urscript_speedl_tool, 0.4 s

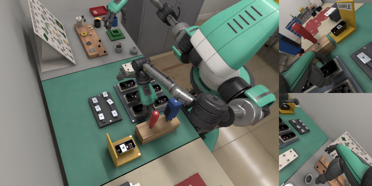R -52 583 860, 0 100 0, -75 -1 -66, 93, tips 16 -7 124, 24 101 125, 6 101 125, -10 40 66, -21 39 59. L 95 753 474, -4 100 8, -44 -9 89, 53, tips 15 -13 124, 23 -81 125, 6 -81 126, -10 -41 60, -22 -40 54. Base. Camera 1584, 9 80 59, 99 -11 0

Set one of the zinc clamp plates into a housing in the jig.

speedl(in_tool([0.000, 0.000, 0.000, 0.00, 0.00, 0.00]), a=5) # right
rq_move(7) # right
set_thumb([0.000, 0.000, 0.000]) # right
set_index([0.000, 0.000, 0.000]) # right
set_middle([0.000, 0.000, 0.000]) # right
set_ring([0.000, 0.000, 0.000]) # right
set_little([0.000, 0.000, 0.000]) # right
speedl(in_tool([-0.001, 0.001, -0.006, 0.00, 0.00, 0.00]), a=5) # left
rq_move(112) # left
set_thumb([0.000, 0.000, 0.000]) # left
set_index([0.000, 0.000, 0.000]) # left
set_middle([0.000, 0.000, 0.000]) # left
set_ring([0.000, 0.000, 0.004]) # left
set_little([-0.002, 0.000, 0.002]) # left
set_base([0.000, 0.000, 0.000])
